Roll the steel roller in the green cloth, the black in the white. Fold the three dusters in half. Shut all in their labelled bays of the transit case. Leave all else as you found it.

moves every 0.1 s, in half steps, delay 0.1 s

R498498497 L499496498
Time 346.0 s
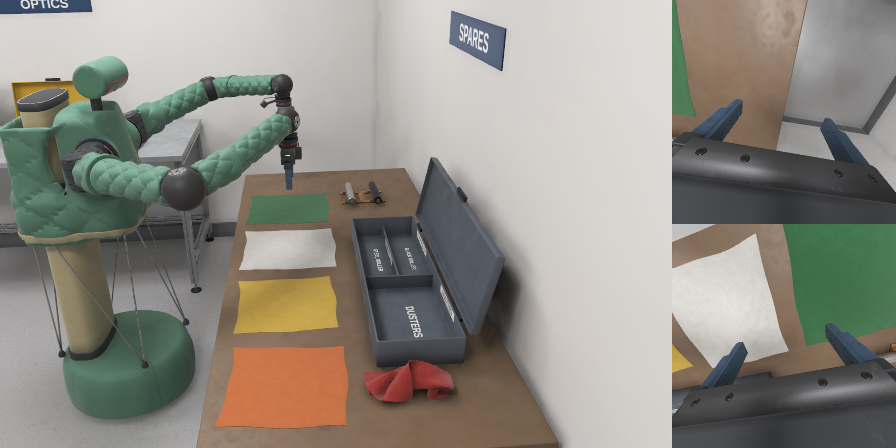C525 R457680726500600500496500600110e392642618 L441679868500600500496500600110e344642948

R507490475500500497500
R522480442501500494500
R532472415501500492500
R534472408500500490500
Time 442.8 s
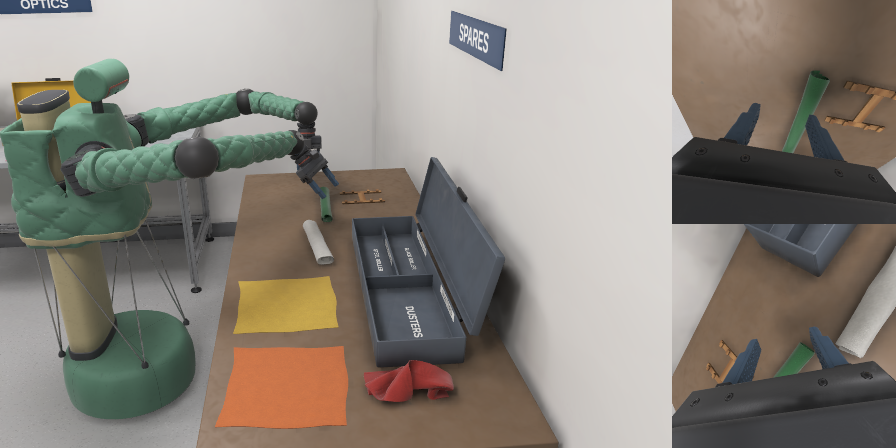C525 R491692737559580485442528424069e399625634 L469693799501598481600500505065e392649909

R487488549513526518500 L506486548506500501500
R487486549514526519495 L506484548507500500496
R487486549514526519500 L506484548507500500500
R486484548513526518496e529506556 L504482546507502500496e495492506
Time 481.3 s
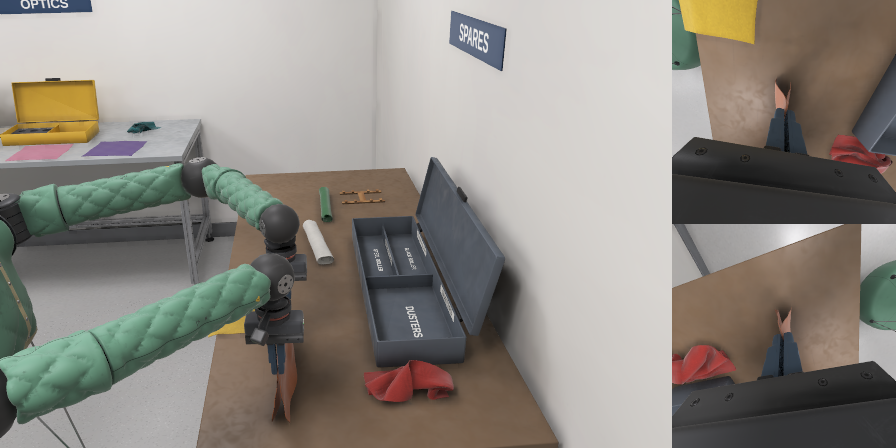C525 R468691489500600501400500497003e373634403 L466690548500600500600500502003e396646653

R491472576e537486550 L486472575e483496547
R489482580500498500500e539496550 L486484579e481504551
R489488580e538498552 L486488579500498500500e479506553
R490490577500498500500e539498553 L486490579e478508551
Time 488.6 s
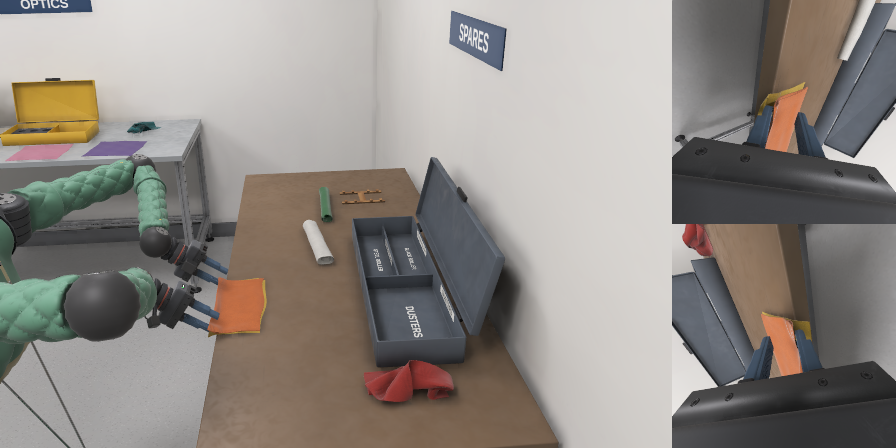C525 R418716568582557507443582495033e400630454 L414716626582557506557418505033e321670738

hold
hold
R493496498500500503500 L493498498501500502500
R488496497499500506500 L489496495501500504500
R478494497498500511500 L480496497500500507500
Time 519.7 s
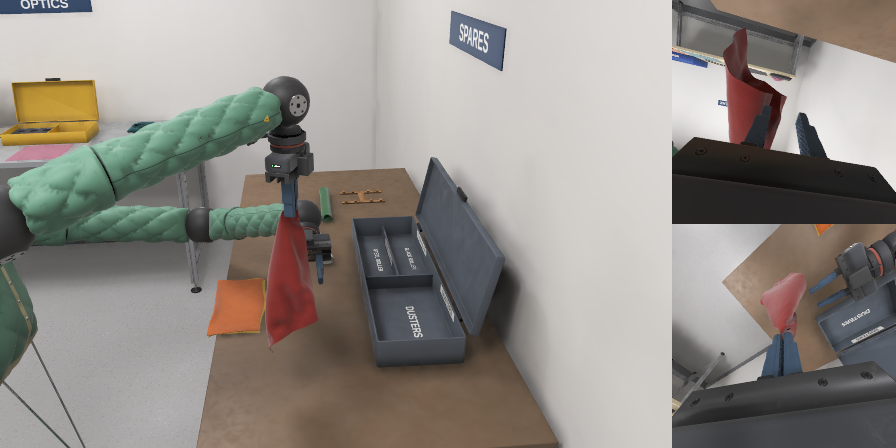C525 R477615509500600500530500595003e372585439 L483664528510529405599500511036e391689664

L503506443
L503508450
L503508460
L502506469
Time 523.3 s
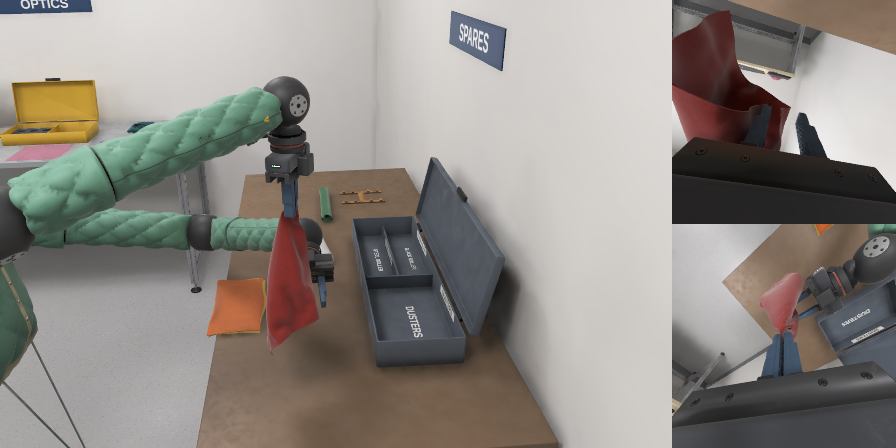C525 R477615509500600500530500595003e372585439 L485668511512528405599500512036e395689651

L499498498
L501498494500500500492
L501498494
L501498494
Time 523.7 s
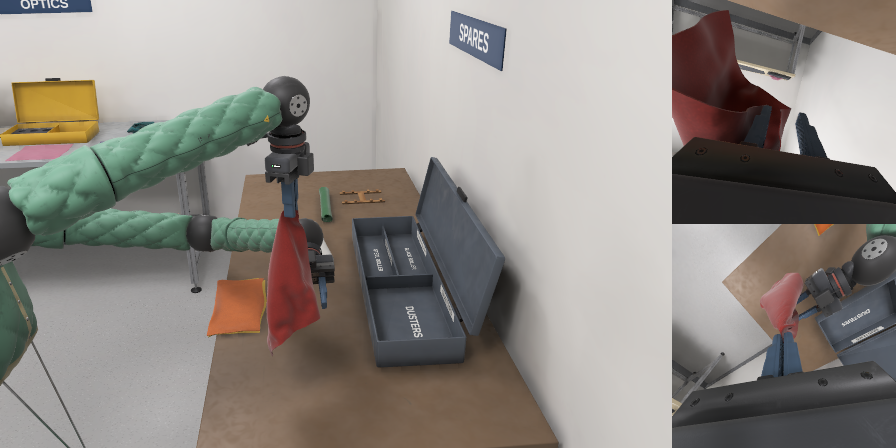C525 R477615509500600500530500595003e372585439 L486668510512528405599500512032e395689650

Le504504482
hold
hold
L497496502499500498486
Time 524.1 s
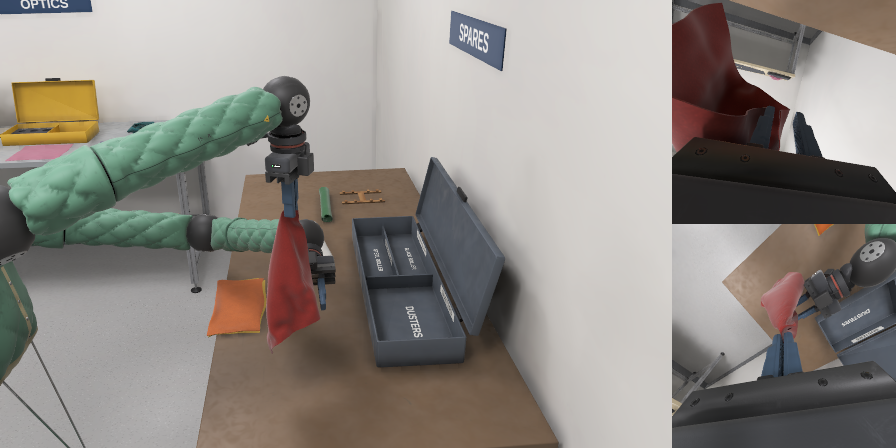C525 R477615509500600500530500595003e372585439 L486668509512528405599500512028e396689650

hold
L498496501500500500500
L498496501500500500486
hold
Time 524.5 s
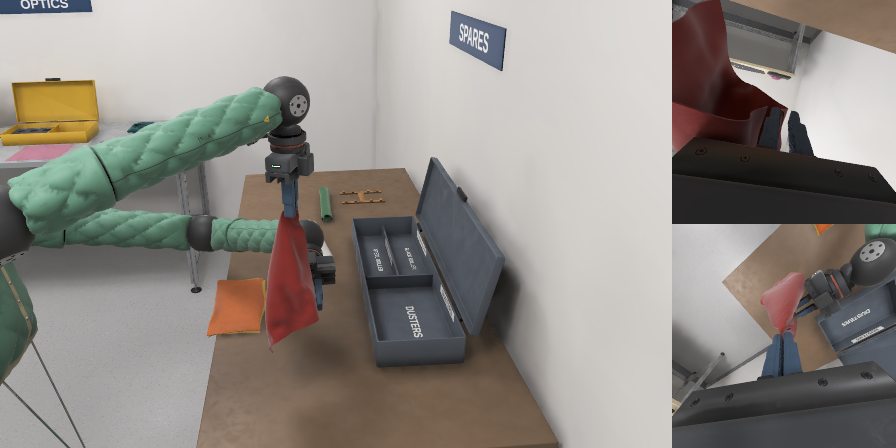C525 R477615509500600500530500595003e372585439 L486668509512528405599500512004e396689650

hold
L497496502
hold
hold
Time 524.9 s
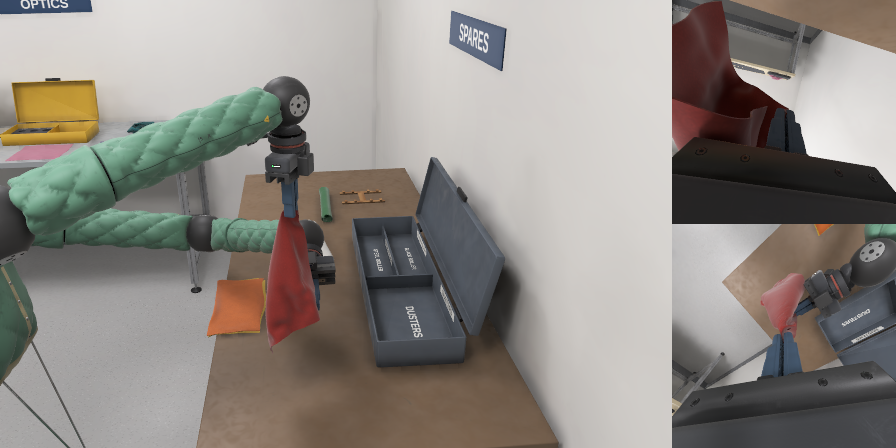C525 R477615509500600500530500595003e372585439 L486668509512527405599500512002e396689650

hold
hold
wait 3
R497496500500496500500 L498494504501500502500
R499494498500492500500 L499494508503500500500
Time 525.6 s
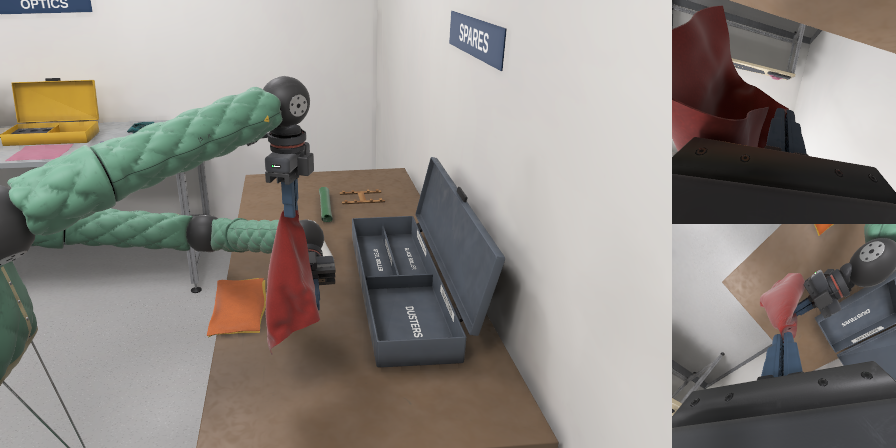C525 R477615509500600500530500595003e372585439 L486668509512527405599500512002e396689650

R499494496500488500500 L498492511506500501500
R501494494500484500500 L501490514507500500500
R501494492500478500500 L502488516508502501500
R503494490499474498500e518514514 L501488519510502500500
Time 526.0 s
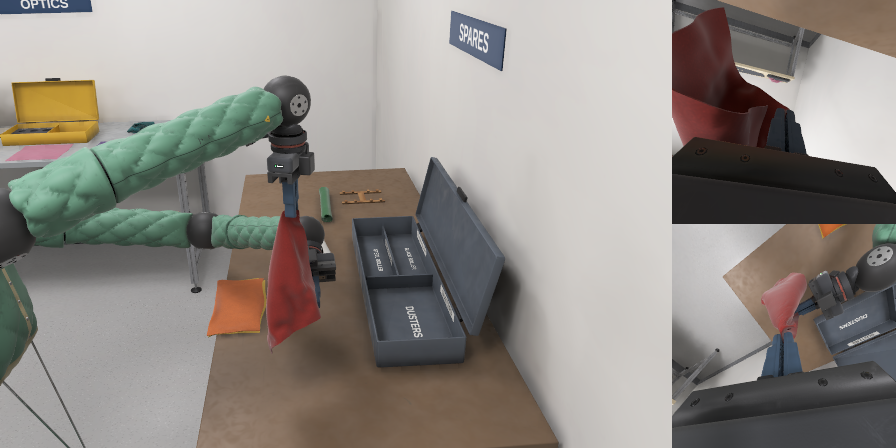C525 R477615507500600500522500598003e373586439 L486668511512531406599500512002e396687651

R506494488499470498500e518514514 L501488522513500501500
R505492486500466500500e521518515 L501486524513500501500
R505494486500464500500 L503482525513502501500
R507496485500464500500 L503484525516502501500
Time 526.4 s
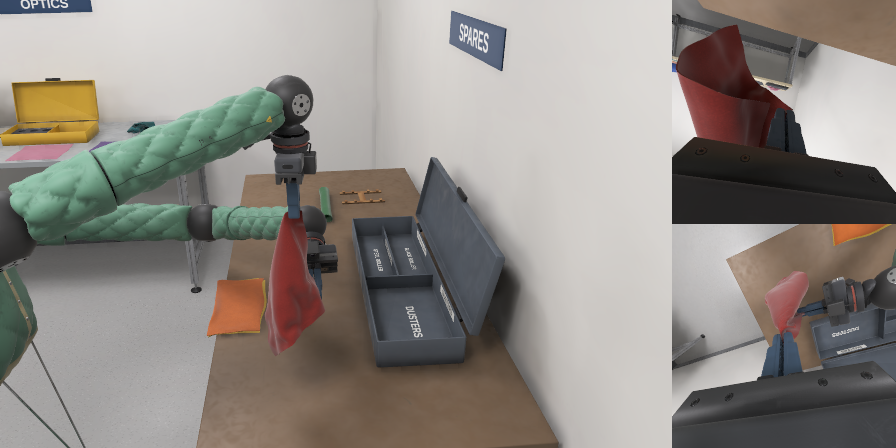C525 R479614505500600500500500600003e373587438 L487666515511538408599500511002e396681652

R507496485500464500500 L502482523516500501500e507462492
R507496485500464500500 L503484525516500501500e505462494
R506498488500464500500 L502480523513500501500
R506502488500464500500 L501482524514502502500
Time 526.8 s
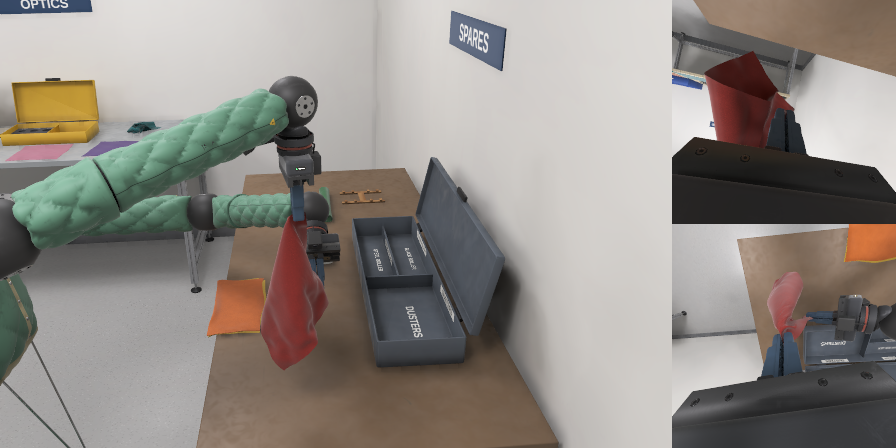C525 R481614501500600500474500597003e374590437 L488663520510548413599499511002e397672654

R506502488499462498500 L502482523516502501500
R506502488499464498500e521518515 L503482520516502501500
R506502491500464500500e520516517 L501480522513500501500
R506504491500462500500e523520518 L499482523514500502500
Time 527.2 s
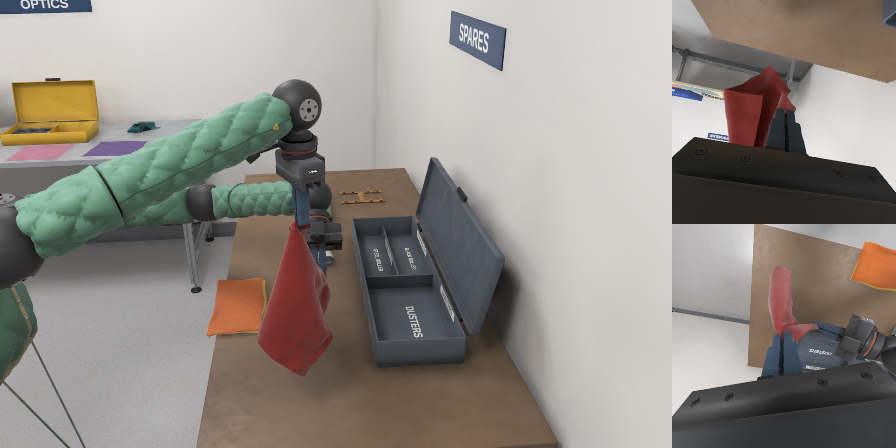C525 R483615498500600500450500586003e376592436 L489660524508557418600499510002e397665654

R507506490500464500500e523524515 L502484523516500501500
R508508487500464500500e523524515 L503482520516502501500
R506508488500464500500 L503482520513502501500
R506508491499464498500 L500484520513500501500
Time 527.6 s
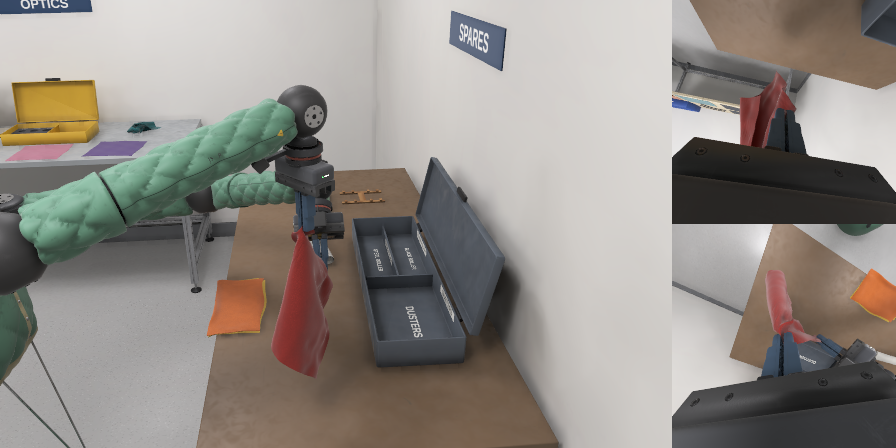C525 R485617495500600501428500570003e377594435 L490657528507565425600499509002e397658653

R507510492499462498500 L501484522516500501500
R507512492500462500500 L501482522516502501500
R507514492500464500500 L501484519516502501500
R507514492500464500500e522520516 L503486518514500499500
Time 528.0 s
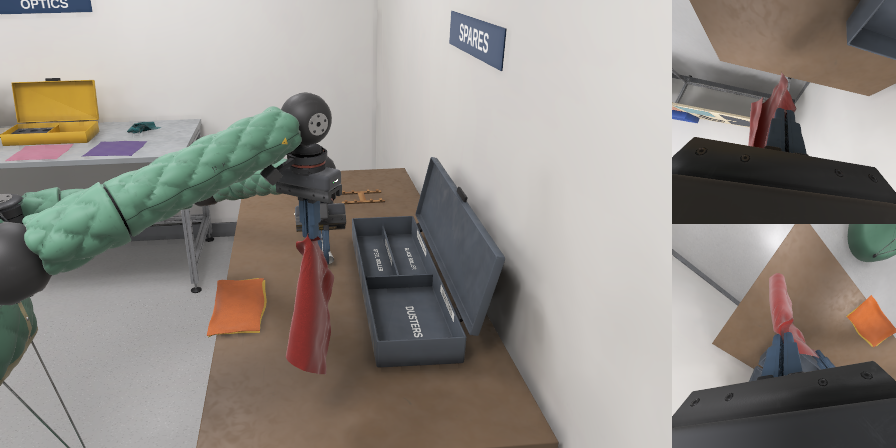C525 R487620493500600500412500548003e378598434 L491654532506573432600499508002e398652651

R508516494500464500500e521518519 L500484517513500501500
R508516494499464498500 L500484517514500502500
R506518495499464498500 L500484517514502502500
R506520495500464500500 L501486514516502501500e504474468
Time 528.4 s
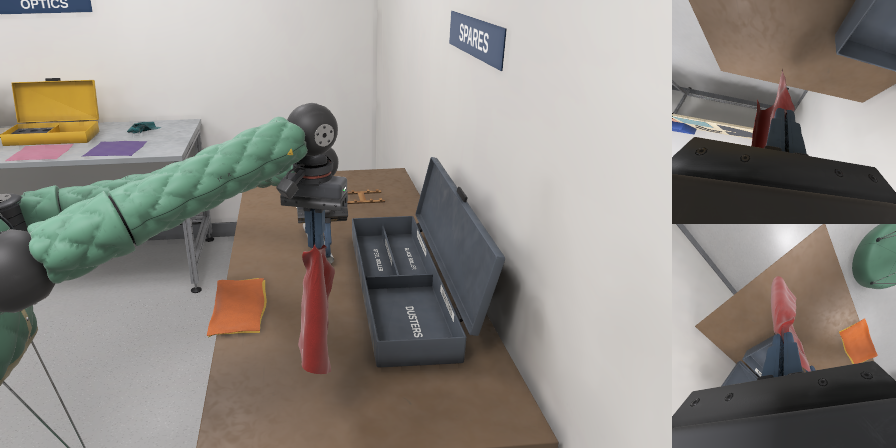C525 R489624491500600501403500523003e379600433 L492652536505579439600499508002e398646649

R508522497500464500500 L501486514514500499500
R508520497500464500500 L501484514514500499500
R508522497499462498500 L501488514514502502500
R509522498499462498500 L501486512514502502500
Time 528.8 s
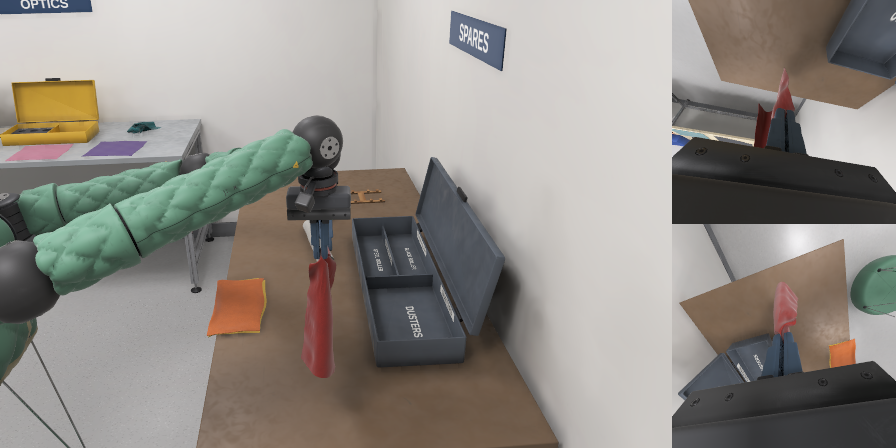C525 R491629490500600501400500497003e381604432 L492650538505585448600499507002e397639646

R507524500498464501500e521524522 L501488512516500501500
R507526500498464501500e522522523 L501486512514500499500
R508524501500464500500e523526521 L501486512514502499500
R507522502500466500500e521528519 L500486510513502501500
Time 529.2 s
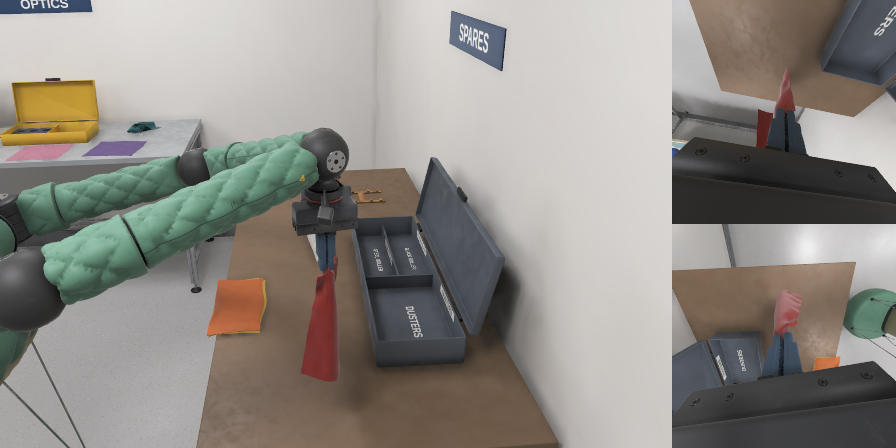C525 R494635489500600500405500470003e383608432 L493648540503590457600499506002e397634642

R506524501500466500500e523528518 L499488508514500502500
R506522501499470498500e520526517 L499488508513500501500
R506518501499474498500 L500490507510500500500
R502514503500478500500 L499492506508500501500
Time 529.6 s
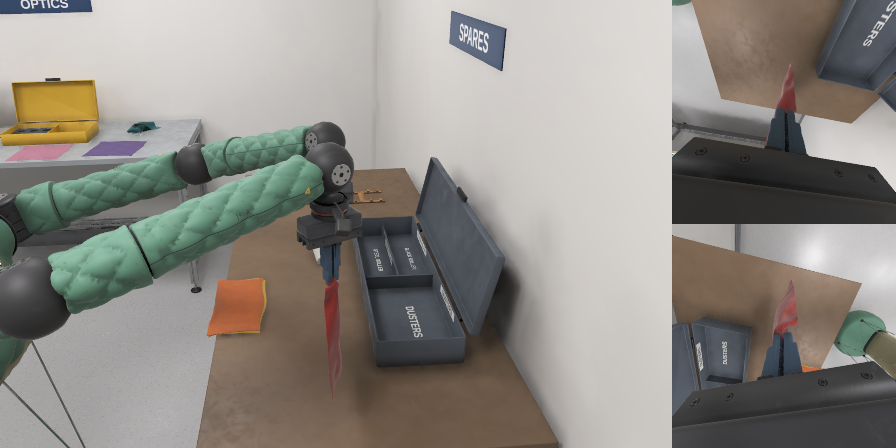C525 R496640489500600500415500448003e384611432 L494645542502594466600500506002e397629637

R504512505500480500500 L498492504507502500500
R502510503500484500500 L498492504507502500500
R500506503500488500500
R500502503500492500500 L498494504503500500500
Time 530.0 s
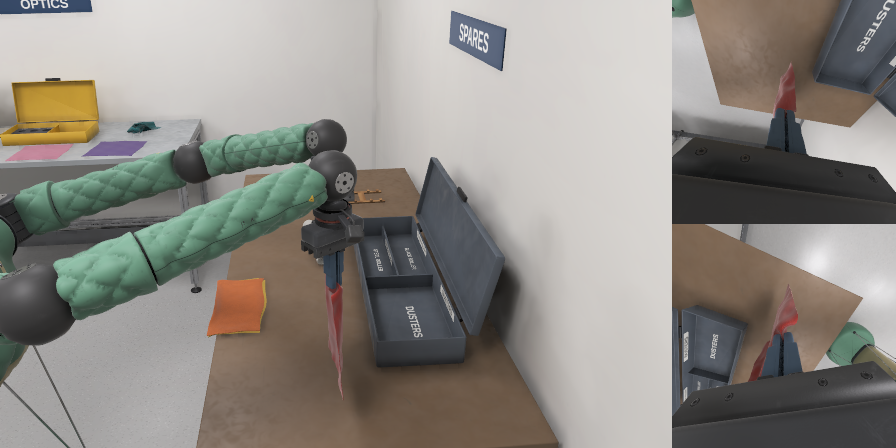C525 R497644490500600500423500436003e385613432 L494645542502596471600500505002e397627634

R500500503499494498500
hold
hold
R496496501
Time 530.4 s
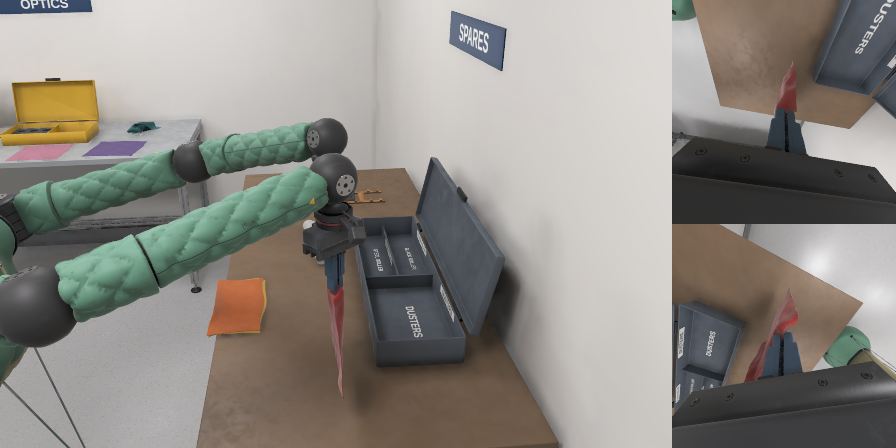C525 R497644490500600500426500433003e386614432 L495644542501596472600500505002e397627633

hold
hold
L497496502
hold
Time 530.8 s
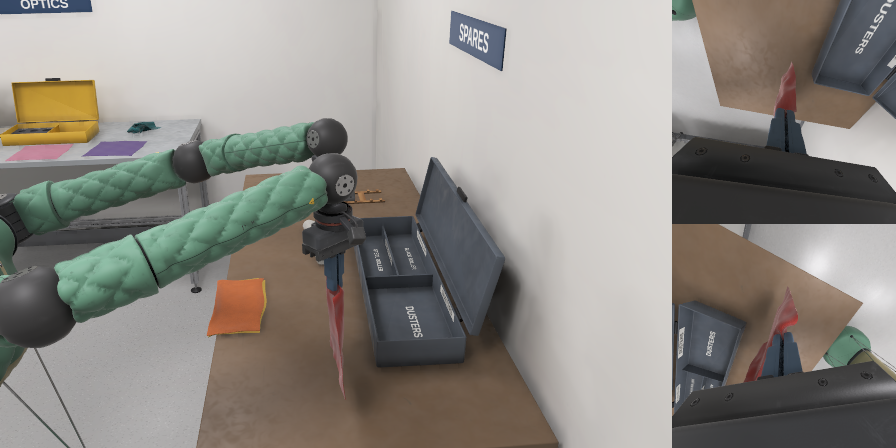C525 R497644490500600500426500433003e386614432 L495644542501596472600500505002e397627633

hold
hold
hold
hold
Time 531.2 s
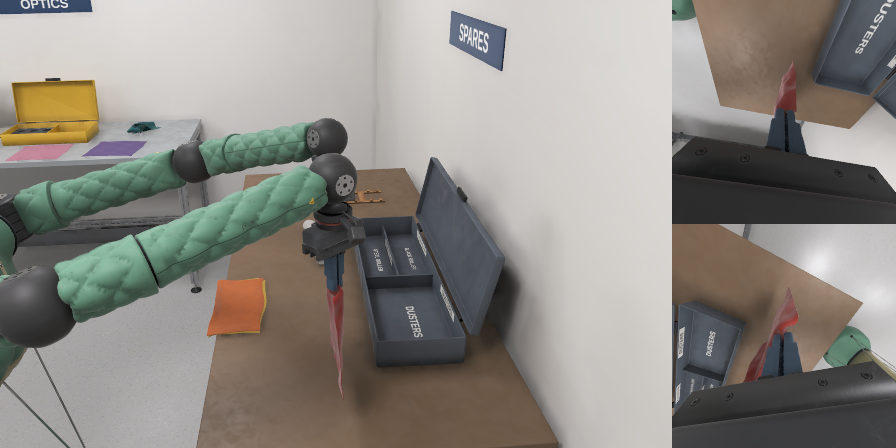C525 R497644490500600500426500433003e386614432 L495644542501596472600500505002e397627633

hold
hold
R501500502500498500500 L500498503
R506502501500494500500 L505502504
